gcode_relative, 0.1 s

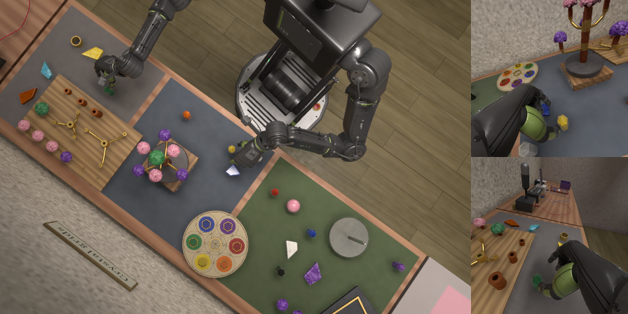R 611 -434 104, 44 0 -90, -1 -100 -1, 30, tips 15 16 125, 15 77 126, 6 44 74, -10 40 66, -21 39 60. L 458 94 99, 9 -37 -92, -97 -23 0, 29, tips 15 -16 125, 15 -78 125, 6 -44 74, -10 -40 66, -22 -39 60. Base. Camera 557 190 1452, -6 -6 -100, -71 71 0

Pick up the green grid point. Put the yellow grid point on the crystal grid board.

T1 G91 G1 X2.1 Y1.3 Z-8.3 A0.0 B0.0 C0.3 S21.0
T1 M100 (index) 0.0 -1.3 0.0
T2 G91 G1 X-0.9 Y-3.3 Z-11.0 A0.0 B0.0 C-0.3 S20.6
T2 M100 (thumb) 0.0 -1.5 0.1
T2 M100 (index) 0.0 1.1 0.0
